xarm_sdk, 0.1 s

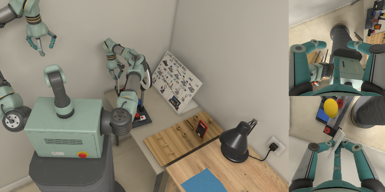R 588 -145 281, -13 -16 -98, -37 92 -10, 4, tips 0 -14 146, 7 5 144, -5 5 145. L 363 172 650, -1 0 -100, 69 -72 -1, 59, tips 0 38 139, 32 -19 139, -32 -19 139. Base. Camera -556 -273 1340, 68 -4 -73, 0 -100 6
right.set_servo_cartesian([587.5, -145.4, 281.4, -174.0, -10.3, -159.3])
right.set_gripper_position(23)
right.move_thumb(0.0, -14.1, 146.3)
right.move_index(7.0, 5.2, 144.3)
right.move_middle(-4.7, 5.1, 145.2)
left.set_servo_cartesian([363.4, 172.4, 650.3, -179.7, 0.5, 43.7])
left.set_gripper_position(353)
left.move_thumb(0.0, 37.6, 139.4)
left.move_index(32.2, -19.3, 138.6)
left.move_middle(-32.2, -18.9, 139.4)
base.move(0.0, 0.0, 0.0)

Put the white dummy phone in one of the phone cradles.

right.set_servo_cartesian([587.8, -145.7, 279.5, -174.0, -10.3, -159.3])
right.set_gripper_position(0)
right.move_thumb(0.0, -13.1, 145.8)
right.move_index(6.0, 4.2, 143.8)
right.move_middle(-3.7, 4.1, 144.2)
left.set_servo_cartesian([363.1, 172.6, 650.4, -179.7, 0.6, 43.7])
left.set_gripper_position(355)
left.move_thumb(0.0, 37.7, 139.6)
left.move_index(32.5, -19.4, 138.7)
left.move_middle(-32.0, -19.2, 139.5)
